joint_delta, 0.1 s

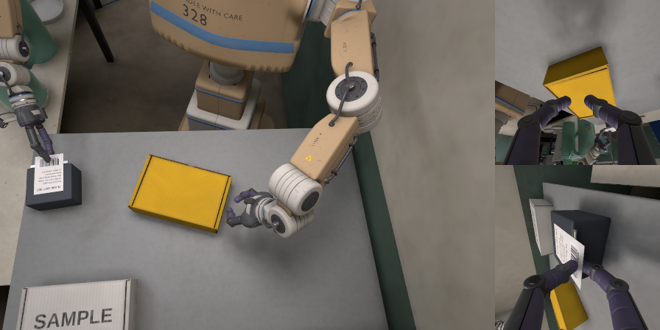R joints 72 68 -120 82 17 19 -97, 497 -388 80, 68 54 -49, -45 -23 -87, 0, tips 0 -7 146, 0 8 148. L joints 102 15 -124 49 -57 56 -63, 496 169 173, -15 -47 -87, 95 -32 0, 18, tips 0 18 146, 0 -17 147. Torso joints 507. Base. Camera 684 175 960, -36 -1 -93, -27 96 10

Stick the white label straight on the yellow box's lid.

Rt500505497i500490495 L500499499499500501500500t500500500i500500500 B500500500
